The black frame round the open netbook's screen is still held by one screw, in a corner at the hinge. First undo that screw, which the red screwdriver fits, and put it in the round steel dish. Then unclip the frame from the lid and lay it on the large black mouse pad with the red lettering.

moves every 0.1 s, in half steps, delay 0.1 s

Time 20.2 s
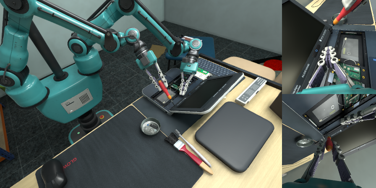C545 R508617378545572448589458519020e390520398 L535639385465557425409500542000e477542440

R505508494436400572500
R505508494438398572500
R505508494438398572500
R505508494438398572500
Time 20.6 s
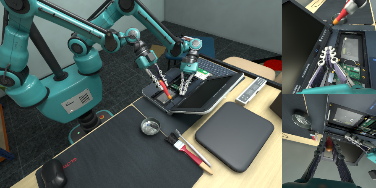C545 R508617378545572447569509572020e391521398 L535639385465557425409500542000e477542440

R505508494438398572500
R505508494438398572500
R505508494438400572500
R503508493438400572500
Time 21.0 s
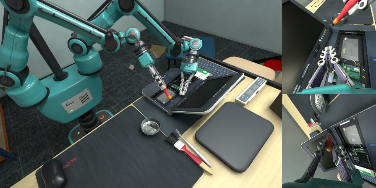C545 R508617378545572447508556583020e391521398 L535639385465557425409500542000e477542440

R503508493438398572500
R503508493438398572500
R501508494438398572500
R501506494438398572500
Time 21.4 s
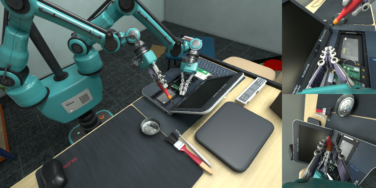C545 R508617378545572447442569545020e391521398 L535639385465557425409500542000e477542440

R500504496438398572500
R500504496438400572500
R500502496438400572500
R499502497438400572500
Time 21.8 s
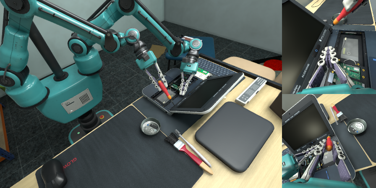C545 R508618378545572447412546488020e390520398 L535639385465557425409500542000e477542440

R499500497438398572500
R499500497438398572500
R500500496438398572500
R500500496438400572500
